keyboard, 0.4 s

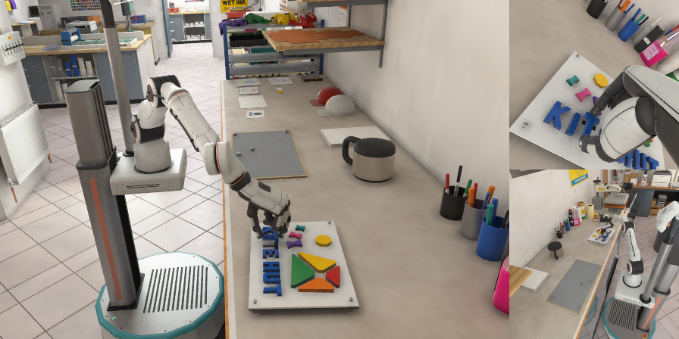R 22 698 1026, 0 100 1, 100 0 -2, 24, tips 21 35 177, 21 97 178, 9 64 89, -14 60 80, -31 59 73. Base. Camera 764, -2 43 90, 100 4 0

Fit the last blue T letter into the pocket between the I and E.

> a1 f6 s8 x15
